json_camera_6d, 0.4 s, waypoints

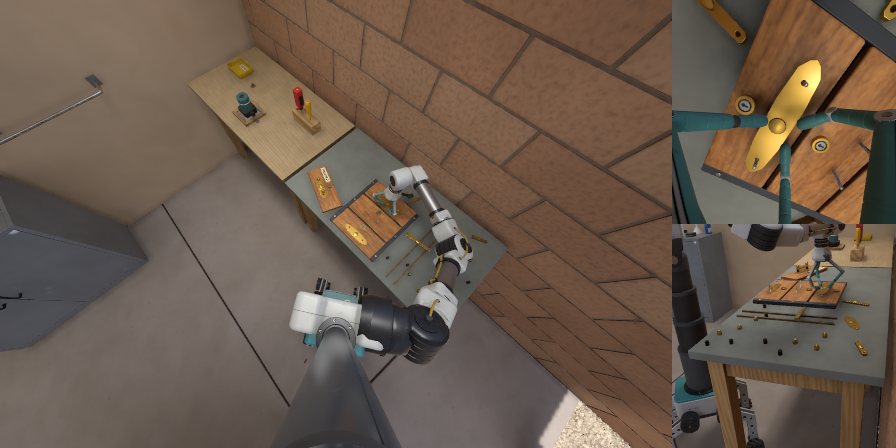R 276 -98 1226, 1 33 94, -73 65 -22, 40, tips 0 -30 168, 20 14 167, -21 14 167. Base. Camera 1124, 0 -36 -93
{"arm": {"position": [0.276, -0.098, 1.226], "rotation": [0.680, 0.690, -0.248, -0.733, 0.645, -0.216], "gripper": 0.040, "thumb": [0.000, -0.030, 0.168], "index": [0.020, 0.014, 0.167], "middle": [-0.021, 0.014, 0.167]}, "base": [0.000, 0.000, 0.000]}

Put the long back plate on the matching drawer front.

{"arm": {"position": [0.276, -0.093, 1.236], "rotation": [0.680, 0.689, -0.249, -0.733, 0.649, -0.206], "gripper": 0.026, "thumb": [0.000, -0.018, 0.163], "index": [0.020, 0.006, 0.166], "middle": [-0.020, 0.006, 0.165]}, "base": [0.000, 0.000, 0.001]}
